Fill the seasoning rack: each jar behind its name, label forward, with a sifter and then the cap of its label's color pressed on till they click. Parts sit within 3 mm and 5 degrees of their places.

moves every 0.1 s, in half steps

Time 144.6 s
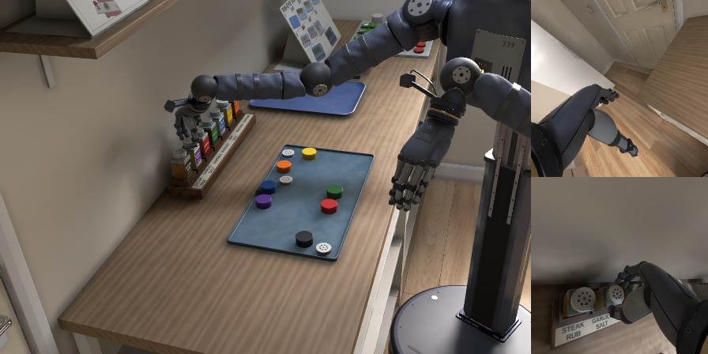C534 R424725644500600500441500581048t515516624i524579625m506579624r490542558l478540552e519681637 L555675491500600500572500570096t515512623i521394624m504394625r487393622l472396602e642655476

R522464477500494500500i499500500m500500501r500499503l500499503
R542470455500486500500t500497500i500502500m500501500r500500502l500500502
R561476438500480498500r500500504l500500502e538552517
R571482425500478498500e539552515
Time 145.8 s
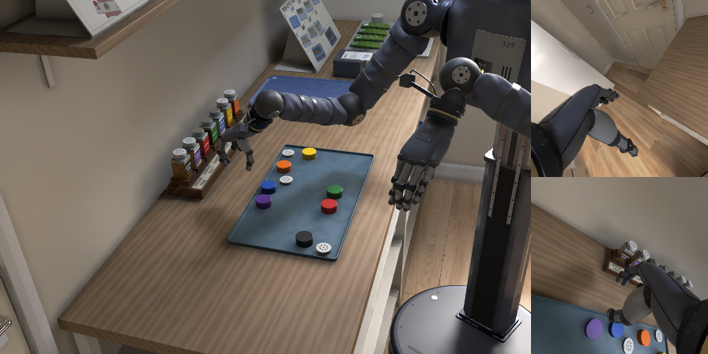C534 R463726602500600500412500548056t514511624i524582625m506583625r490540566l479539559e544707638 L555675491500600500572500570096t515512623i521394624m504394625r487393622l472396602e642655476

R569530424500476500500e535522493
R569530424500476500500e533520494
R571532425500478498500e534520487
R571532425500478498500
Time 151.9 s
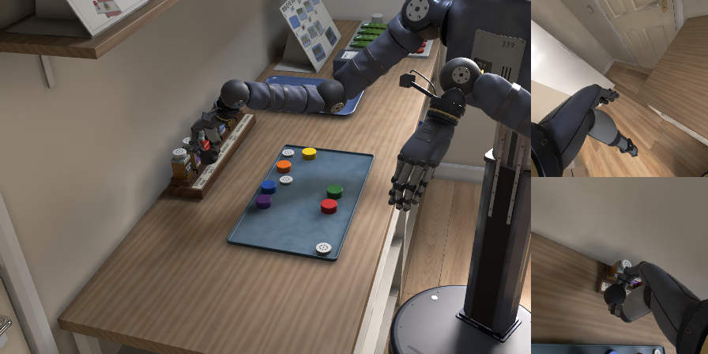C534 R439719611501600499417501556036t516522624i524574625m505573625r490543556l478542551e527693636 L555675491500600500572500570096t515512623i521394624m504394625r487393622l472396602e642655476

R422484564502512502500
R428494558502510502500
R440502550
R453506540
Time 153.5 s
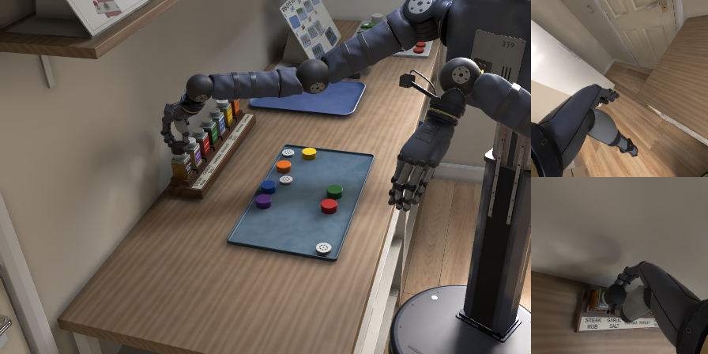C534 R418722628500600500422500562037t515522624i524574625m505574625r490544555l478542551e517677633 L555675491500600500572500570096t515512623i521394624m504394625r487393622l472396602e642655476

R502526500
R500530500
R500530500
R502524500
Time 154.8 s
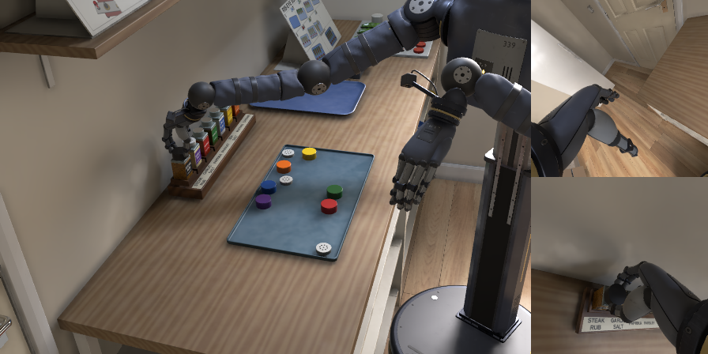C534 R418726628499600500422499562037t515522624i524574625m505574625r490543555l478542551e517678632 L556675491500600500572500570096t515512623i521394624m504394625r487393622l472396602e642655476

Rt500497500i500503500m500503500
Rt500497500i500504500m500504500
R502494500t500491500i499507500m501508500r500498504l500498504
R500480500t500493500i499504500m501505500r500499503l500499503
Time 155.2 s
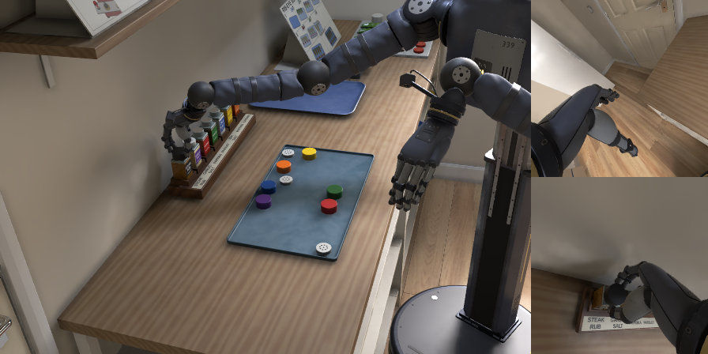C534 R419726628500600500422500562048t515516624i525579625m505579625r490542556l478541551e517678632 L555675491500600500572500570096t515512623i521394624m504394625r487393622l472396602e642655476

R504466497t500496500m501502500r500498507l501498506
R523462481500496500500r500499504l501499503
R546468463500490500500t500502500i500498500m500498500r500499507l501499505
R567478447500488500500t500508500i500497500m500498500r500500504e533552524
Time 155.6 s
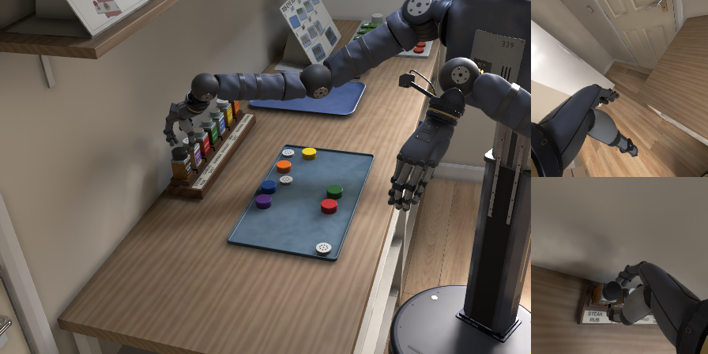C534 R423719624500600500420500560054t515512624i524581625m506581625r490540563l479539557e520683635 L555675491500600500572500570096t515512623i521394624m504394625r487393622l472396602e642655476

R578488438500486500500t500502500i500498500
R581502434500484498500t500509500i500496500m500496500r499500500
R581516434500484498500t500498500i500501500m500499500r500500501
R579524434500486498500i500501500
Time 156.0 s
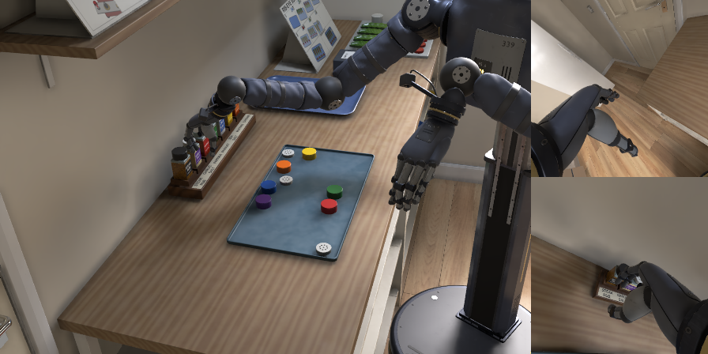C534 R440719610499600500414499550044t515519624i524578625m506578625r490540566l479539559e529694638 L555675491500600500572500570096t515512623i521394624m504394625r487393622l472396602e642655476

R579528434500486498500t500495500m500502500
R579530434500484498500
R580530436500484498500
R580530436500486498500
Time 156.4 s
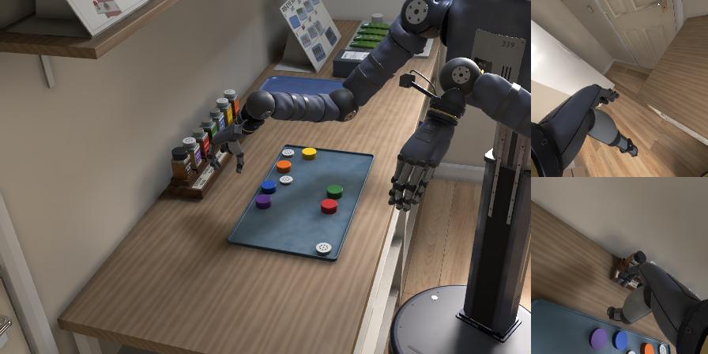C534 R455724598500600500409500542050t515515624i524579625m506579625r490540567l479539559e538703637 L555675491500600500572500570096t515512623i521394624m504394625r487393622l472396602e642655476

R577530435500486500500e535528493
R577528435500486500500
R578528436500484498500
R578528436500484498500
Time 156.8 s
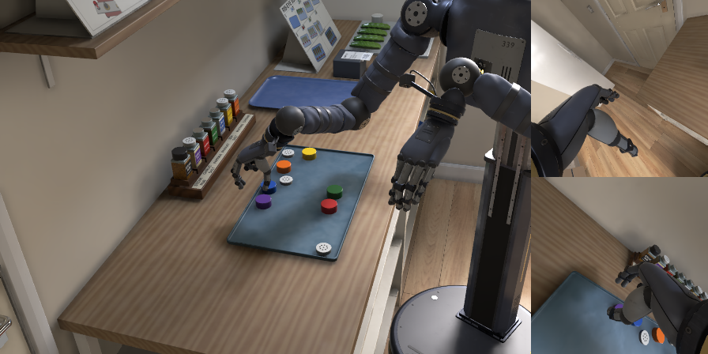C534 R474731582500600500405500530050t515514624i524579625m506580625r490540567l479539559e546709635 L555675491500600500572500570096t515512623i521394624m504394625r487393622l472396602e642655476

R578530436500486500500
R578528436500486500500
R580528436500484498500e531516482
R578528436500484498500e531514482
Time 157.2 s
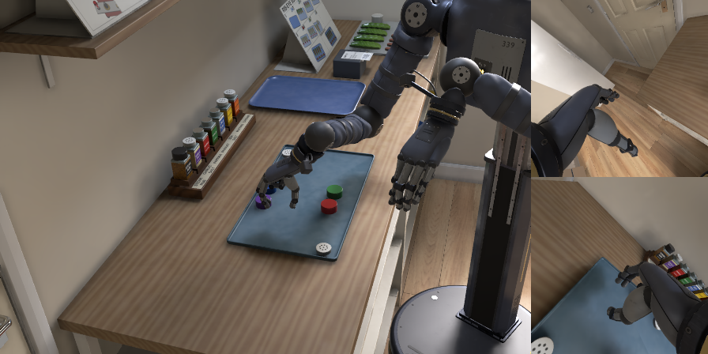C534 R492737568500600500402500519050t515514624i524579625m506580625r490540567l479539559e554714631 L555675491500600500572500570096t515512623i521394624m504394625r487393622l472396602e642655476

R578528436500486500500e532514478
R574528439500490500500
R568526442500492500500e518506476
R558520452e503500483
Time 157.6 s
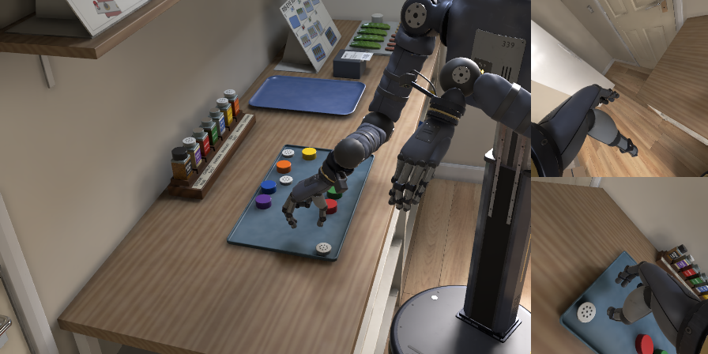C534 R508743555500600500401500511050t515514624i524579625m506580625r490540567l479539559e560716626 L555675491500600500572500570096t515512623i521394624m504394625r487393622l472396602e642655476

R544516463e505500483
R532512474
R521508484
R511502492
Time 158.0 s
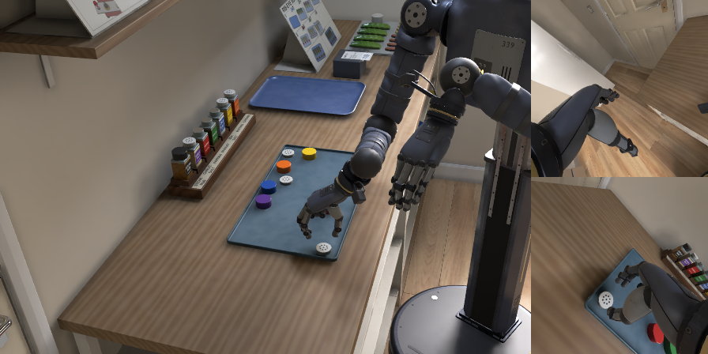C534 R515746549500600500401500510050t515514624i524579625m506580625r490540567l479539559e562716622 L555675491500600500572500570096t515512623i521394624m504394625r487393622l472396602e642655476

hold
hold
hold
hold
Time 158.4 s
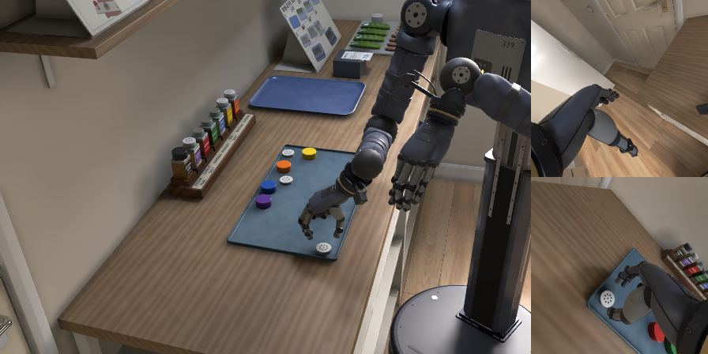C534 R516746548500600500401500510050t515514624i524579625m506580625r490540567l479539559e562716622 L555675491500600500572500570096t515512623i521394624m504394625r487393622l472396602e642655476

R514510499
R530520498
R538528497
R534532498
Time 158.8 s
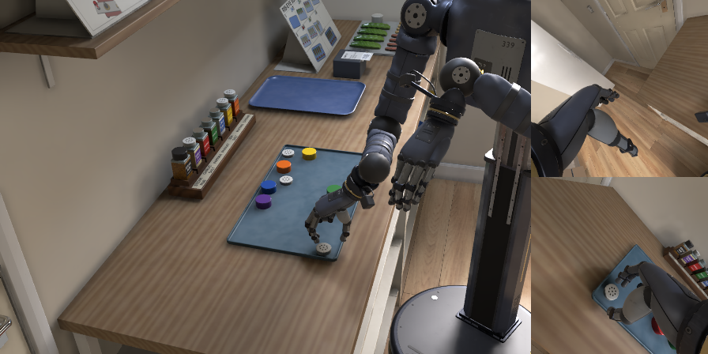C534 R521749548500600500401500510050t515514624i524579625m506580625r490540567l479539559e565717623 L555675491500600500572500570096t515512623i521394624m504394625r487393622l472396602e642655476

R522530498
R506522501
R500512500
R498504502
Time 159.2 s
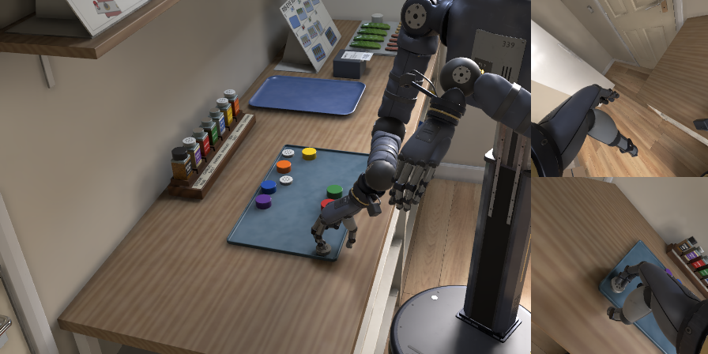C534 R523754548499600500401499510050t515514624i524579625m506579625r490540567l479539559e568718623 L555675491500600500572500570096t515512623i521394624m504394625r487393622l472396602e642655476

R496504509
R489504518m501500501
R486504525
R485504527
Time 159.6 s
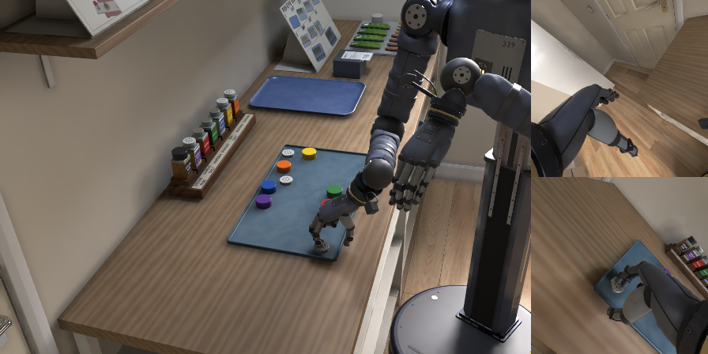C534 R522754550499600500401499510049t515514624i524579625m507578625r490540567l479539559e567718626 L556675491500600500572500570096t515512623i521394624m504394625r487393622l472396602e642655476

R488504523
R491502516m500502501
R496496509m499503501
R495488505e489496504
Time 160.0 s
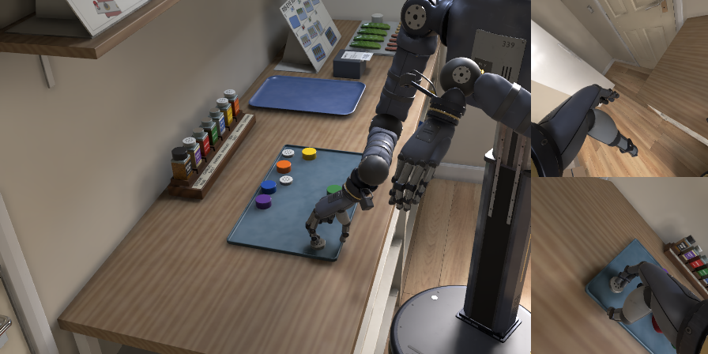C534 R520754554500600500401499510050t515514624i524579625m507579626r490540567l479539559e566718629 L555675491500600500572500570096t515512623i521394624m504394625r487393622l472396602e642655476

R480472502
R465462500m500500499
R464466501
R474478501m500499500
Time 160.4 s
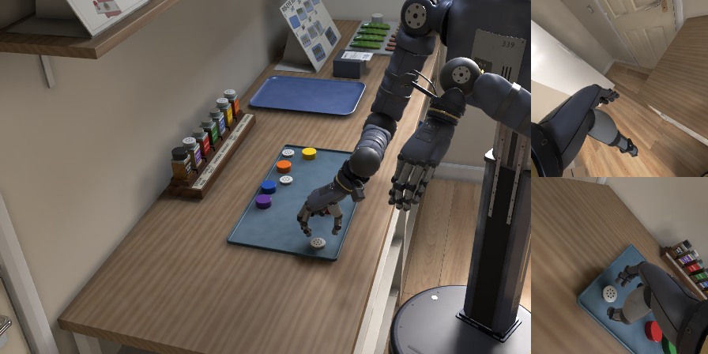C534 R514747554500600500401500510050t515514624i524579625m506580625r490540567l479539559e562717628 L555675491500600500572500570096t515512623i521394624m504394625r487393622l472396602e642655476

R486490501
R496498501
hold
hold
